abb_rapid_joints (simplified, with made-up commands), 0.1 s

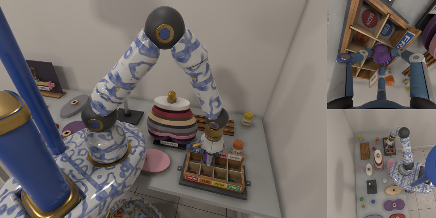R joints 51 33 0 123 28 24 -101, 343 -278 93, 18 8 -98, 90 40 20, 51, tips 0 -33 146, 29 17 146, -29 17 147. Torso joints 578. Base. Camera -186 -475 740, 62 51 -60, 63 -78 -2
MoveAbsJ [51.4,33.2,-0.1,122.6,28.4,23.9,-101.2], v10, fine, tool0;
g_MoveTo 50.9;
Set_thumb [0.0,-33.3,146.5];
Set_index [29.0,16.7,146.4];
Set_middle [-28.8,17.1,146.6];
Set_torso [577.8];
Set_base [0.0,0.0,0.0];

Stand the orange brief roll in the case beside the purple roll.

MoveAbsJ [48.3,30.9,-2.1,117.9,24.3,31.1,-98.8], v200, fine, tool0;
g_MoveTo 51.6;
Set_thumb [0.0,-33.2,146.6];
Set_index [29.2,16.7,146.4];
Set_middle [-28.3,16.9,146.5];
Set_base [-0.1,-0.1,0.0];
